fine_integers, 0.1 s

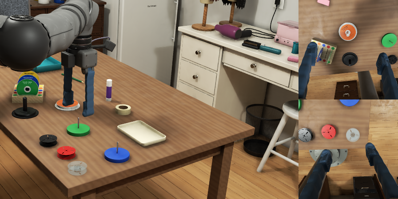R 516 -116 191, 0 0 -100, 48 -88 0, 72. L 564 327 276, 0 0 -100, 6 -100 0, 124. Camera 333 -1256 680, 30 88 -37, 95 -29 7
51615,-11630,19128,30437,7702,-62,7243,56396,32664,27578,-31398,-969,-4,12400

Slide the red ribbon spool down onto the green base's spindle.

51042,-9886,16728,29366,11096,-58,7243,56398,32670,27580,-31404,-971,-7,12400
